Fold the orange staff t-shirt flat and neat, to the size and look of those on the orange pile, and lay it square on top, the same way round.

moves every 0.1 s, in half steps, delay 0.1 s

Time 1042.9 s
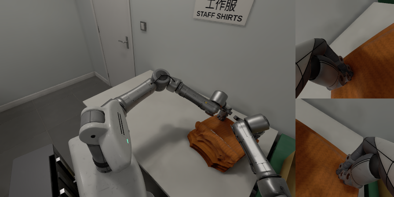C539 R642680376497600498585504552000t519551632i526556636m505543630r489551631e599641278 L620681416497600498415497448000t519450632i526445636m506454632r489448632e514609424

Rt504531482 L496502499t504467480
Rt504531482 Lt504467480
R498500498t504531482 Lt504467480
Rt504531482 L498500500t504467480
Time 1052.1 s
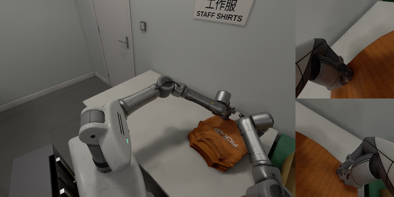C539 R653683383497600498585504552000t519551632i527556636m505543630r489551631e596640289 L629684421497600498415497448000t519450632i526445636m506454632r489449631e520616418

Rt504531482 Lt504467480
Rt504531482 Lt504467480
Rt504531482 Lt504467480
Rt504531482 Lt504467480
Rt504531482 Lt504467480
Rt504531482 Lt504467480
Rt504531482 Lt504467480
Rt504531482 Lt504467480
Rt504531482 Lt504467480
Rt504531482 Lt504467480
Rt504531482 Lt504467480
Rt504531482 Lt504467480
Rt504531482 Lt504467480
Rt504531482 Lt504467480
Rt504531482 Lt504467480
Rt504531482 Lt504467480
Rt504531482 Lt504467480
Rt504531482 Lt504467480
Rt504531482 Lt504467480
Rt504531482 Lt504467480
Rt504531482 Lt504467480
Rt504531482 Lt504467480
Rt504531482 Lt504467480
Rt504531482 Lt504467480
Rt504531482 Lt504467480
Rt504531482 Lt504467480
Rt504531482 Lt504467480
Rt504531482 Lt504467480
Rt504531482 Lt504467480
Rt504531482 Lt504467480
Rt504531482 Lt504467480
Rt504531482 Lt504467480
Rt504531482 Lt504467480
Rt504531482 Lt504467480
Rt504531482 Lt504467480
Rt504531482 Lt504467480
Rt504531482 Lt504467480
Rt504531482 Lt504467480
Rt504531482 Lt504467480
Rt504531482 Lt504467480
Rt504531482 Lt504467480
Rt504531482 Lt504467480
Rt504531482 Lt504467480
R498498500t504531482 L498498498t504467480
R498492500t504531482 L498492498t504467480
R498484500t504531482 L498486498t504467480
R498478498t504531482 L496480501t504467480
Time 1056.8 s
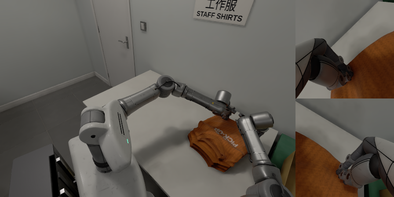C539 R653682383497600498585504552000t519551632i527556636m505543630r489551631e596640289 L629684421497600498415497448000t519450632i526445636m506454632r489449631e520615418

R498476498t504531482 L496476501t504467480
R498472498t504531482 L496472499t504467480i492525487
R498470498t504531482 L498472498t504467480
R498470498t504531482 L498468500t504467480
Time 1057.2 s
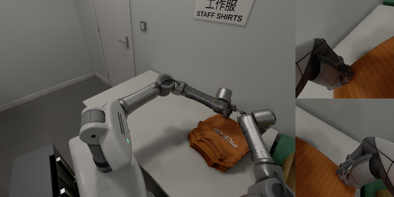C539 R653677383497600498585504552000t519551632i527556636m505543630r489551631e597638289 L629679421497600498415497448000t519450632i527445636m506454632r489449632e520613418

R498468498t504531482 L498466500t504467481
R496466499498502502500t504531482 L496464499499500504500t504467481
R493464497495502507500t500509496i496489495m501507503r500504500 L491466497495500507500t504467481
R487464494493500509500t502508496i497490496 L486464492494500511500t499507502i498500500m500491503r500496500
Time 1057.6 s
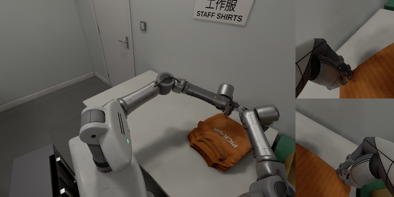C539 R652671383496600498585505552000t519551632i527556636m505543630r489551631e597635290 L629673421495600497415495448000t519449632i527445636m506454632r489449632e520610418

R480464489492500512500 L478462490492500514500
R471464483492500514500t502509495 L471460483492500514500t500500499i498503498m500494502e502472487
R463462476492500514500t501506497i497491497m500504502 L462462480492500514500t501494497i498507497m500497501e495472497
R457462473492500514500t500497500i498496499m500506503 L455462475492500514500t500499499i499505498m500496502e490470502
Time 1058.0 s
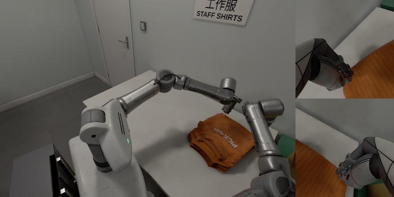C539 R648664380487599492584515551000t519551632i527557636m506547632r489555631e597630291 L625665419487599492416485448000t518451633i526443636m506451633r489445632e520605416

R452466470490500512500t499495500i498498499m500507503 L451464472492500514500t500502500i499503499m500495502e487474506
R448468468490500512500 L446464471494500513500
R446468467492500514500i499498499 L444466469494500513500
R446470467494500513500t500499500e506484479 L444468469492500512500
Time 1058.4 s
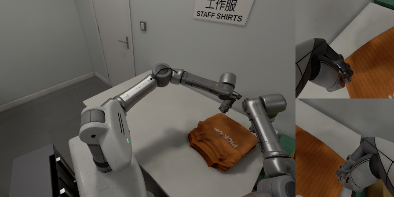C539 R638658374479597487583525550000t518544632i525554636m506552634r489555631e598626287 L614658413478597487418475449000t518452632i526443636m506450633r489445632e515598419

R448474466494500511500 L444470469492500512500
R448476468493500509500 L446474471494500511500m500496502
R450478470493500509500 L451476472495500509500t500501500
R457480473493500509500 L455478475495500509500
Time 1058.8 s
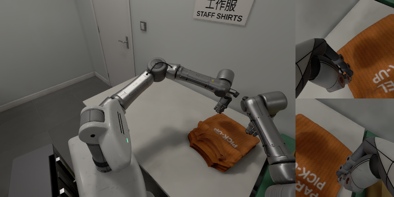C539 R627652367473595483581532549000t517543633i525553635m506554635r489555631e600623281 L603653406471594483420467451000t518452632i526443636m506449633r489445632e509592423

R466484477495500507500 L462482480495500507500t500501500
R480492487497500505500 L478490488m500499501
Ri501503501
hold
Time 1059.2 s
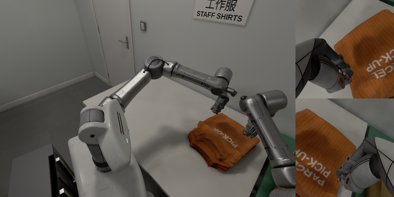C539 R622650364469593480580537548000t517543633i525553635m506554635r489555631e600622278 L597650403469593481421463451000t518454632i526444636m506446635r489445632e506589425

hold
hold
Rt501503499i500500499m501499500
Rt503517493i498492496m500495498 Lm500501500
Rt506528486i496485492m500491495 L498498498
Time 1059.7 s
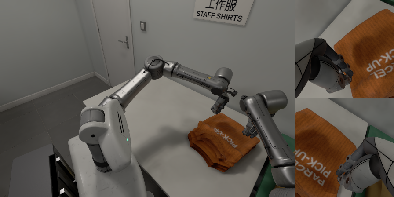C539 R622650364468593480579537548000t518544632i526554636m506554635r489555631e600622278 L597650403468593481421463451000t518454632i526444636m506446635r489445632e506589425

Rt504520491i498491495m500494497 Lt500499500
Rt502509496i498497498m500498499
Rt500498500i498502501m499501501
Rt499495501i499502501m499502501
